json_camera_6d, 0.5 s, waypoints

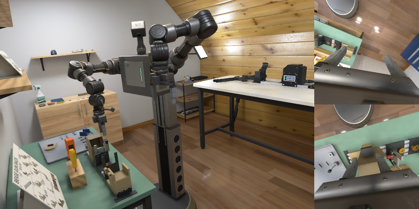R -339 174 1367, 11 95 28, 52 18 -83, 52. L 30 -22 983, 9 96 27, 67 14 -73, 110. Base. Camera 1527, -9 -96 -27
{"right": {"position": [-0.339, 0.174, 1.367], "rotation": [0.847, -0.239, 0.474, 0.519, 0.185, -0.834], "gripper": 0.052}, "left": {"position": [0.030, -0.022, 0.983], "rotation": [0.741, -0.247, 0.625, 0.665, 0.142, -0.733], "gripper": 0.110}, "base": [0.000, 0.000, 0.000]}

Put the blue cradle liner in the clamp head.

{"right": {"position": [-0.383, 0.112, 1.411], "rotation": [0.994, -0.106, -0.022, 0.009, 0.284, -0.959], "gripper": 0.052}, "left": {"position": [0.030, -0.022, 0.983], "rotation": [0.741, -0.247, 0.625, 0.665, 0.141, -0.733], "gripper": 0.110}, "base": [0.000, 0.000, 0.000]}
